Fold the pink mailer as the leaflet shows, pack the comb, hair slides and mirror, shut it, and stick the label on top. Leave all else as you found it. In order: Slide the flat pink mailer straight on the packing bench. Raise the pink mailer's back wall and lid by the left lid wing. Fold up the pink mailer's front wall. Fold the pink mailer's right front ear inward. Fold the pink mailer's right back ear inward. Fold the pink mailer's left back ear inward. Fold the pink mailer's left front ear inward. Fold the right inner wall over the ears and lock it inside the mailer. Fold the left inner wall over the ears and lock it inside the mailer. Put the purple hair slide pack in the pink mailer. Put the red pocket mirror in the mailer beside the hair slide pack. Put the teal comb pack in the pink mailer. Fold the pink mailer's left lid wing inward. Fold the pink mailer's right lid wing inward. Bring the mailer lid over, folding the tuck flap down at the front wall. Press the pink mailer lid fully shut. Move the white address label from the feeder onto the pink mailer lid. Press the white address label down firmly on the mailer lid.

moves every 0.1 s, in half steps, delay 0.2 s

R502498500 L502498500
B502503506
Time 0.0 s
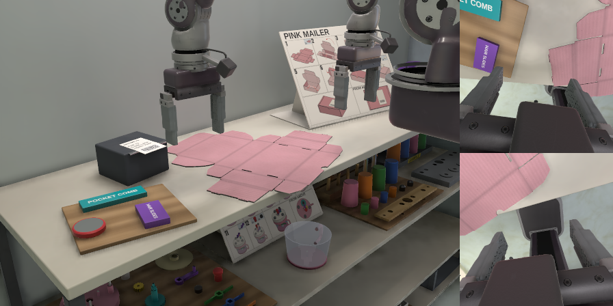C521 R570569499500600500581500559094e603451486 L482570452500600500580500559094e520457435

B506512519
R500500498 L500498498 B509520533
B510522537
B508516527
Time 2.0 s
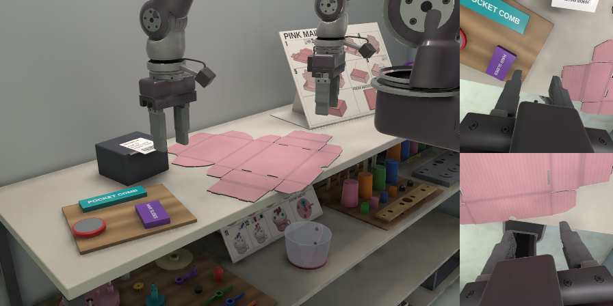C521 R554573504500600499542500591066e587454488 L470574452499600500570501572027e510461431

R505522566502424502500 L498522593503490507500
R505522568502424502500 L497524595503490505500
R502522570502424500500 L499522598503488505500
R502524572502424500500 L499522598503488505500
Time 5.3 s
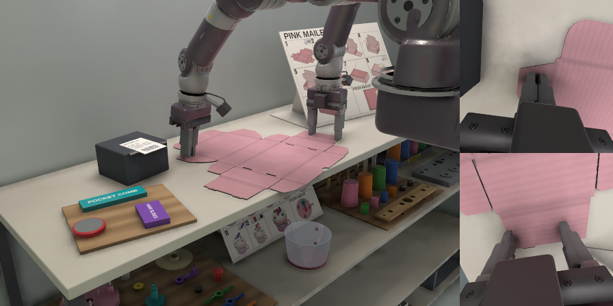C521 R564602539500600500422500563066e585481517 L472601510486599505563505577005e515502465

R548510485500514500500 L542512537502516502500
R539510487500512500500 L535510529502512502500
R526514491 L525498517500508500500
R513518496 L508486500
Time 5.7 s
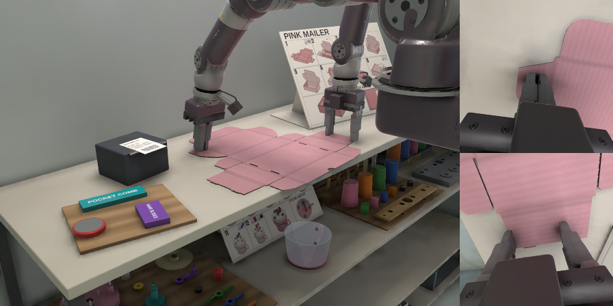C521 R574602536500600500431500572066e590478518 L479601519484598509572505569005e520502469

R507520497 L475482473
L448484453
R507520497500502500500 L458494463
L484496487
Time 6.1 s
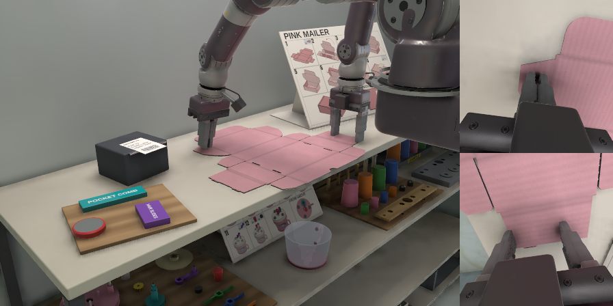C521 R576602535500600500433500574066e591478519 L480599519485598509575506566006e520500469

hold
hold
L502498500
hold
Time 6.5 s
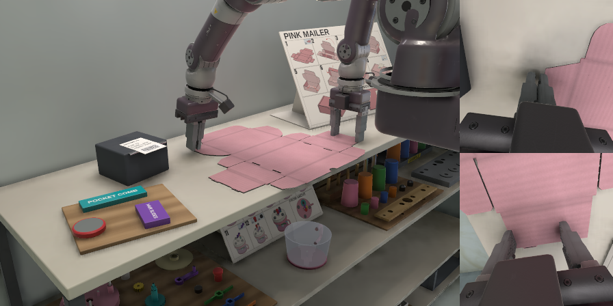C521 R576602535500600500433500574066e591478519 L474598514485598510575505566006e517499466

L496502499502498500500
L488508500504498503500
L488514500502498502500
L494514501
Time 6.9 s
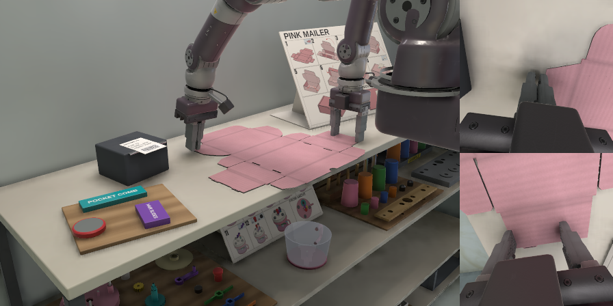C521 R576602535500600500433500574066e591478519 L473599514485598510574505567006e517499466

L500514500
L502510500
L502508500
hold
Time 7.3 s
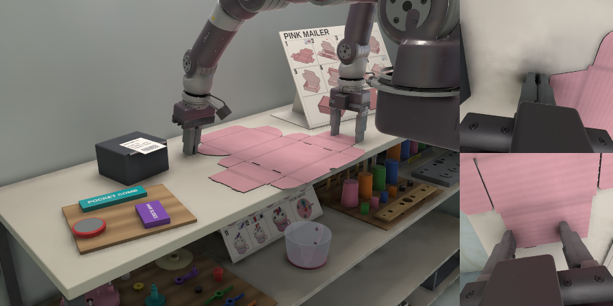C521 R576602535500600500433500574066e591478519 L472602513484598510574505567006e516502466

hold
L504504503
L507500504
L511500508
L512498511
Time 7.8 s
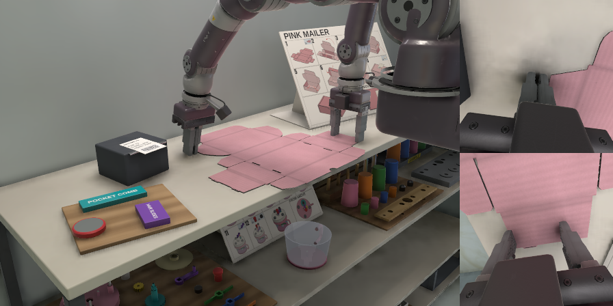C521 R576602535500600500433500574066e591478519 L472602513484598511574505567006e516502466

L511498508
hold
L504496501
L504492501
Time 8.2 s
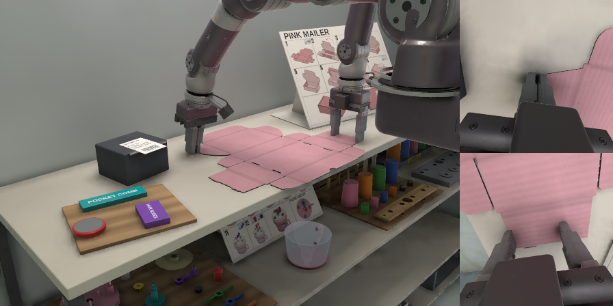C521 R576602535500600500433500574066e591478519 L473601515483598510574505567005e517502466

L506486501
L505482503
L509478506
L513474507
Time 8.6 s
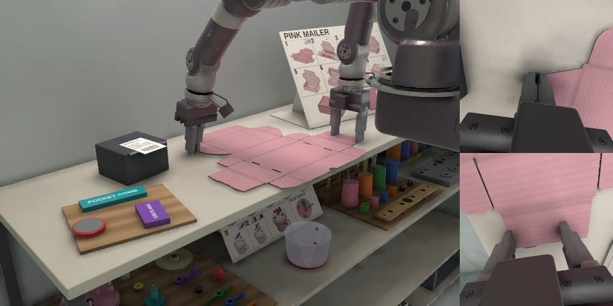C521 R576602535500600500433500574066e591478519 L473600515483598510574505567005e517501466

L518472510
L522474513500500498500
L525478517505500493500
L527484520509500487500
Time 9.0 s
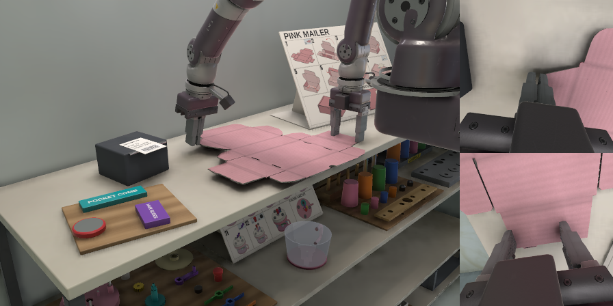C521 R576602535500600500433500575066e591478519 L474595516483598511574506567005e518497466

L529490520513500484500
L529496520516496481500
L512500502522474472500
L489500484528448461524
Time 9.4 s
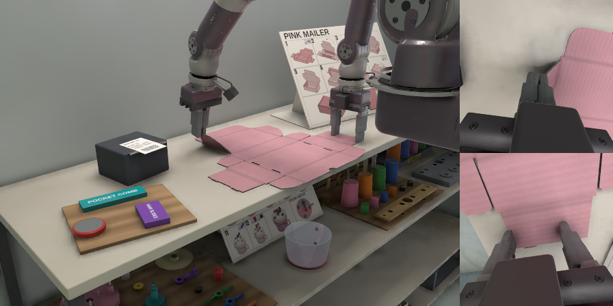C521 R576602535500600500434500575066e591478519 L478591520489598516574497567006e519493466

L478492477530424451500
L479486484525410446500
L486488487518404442500
L491492492512404441500
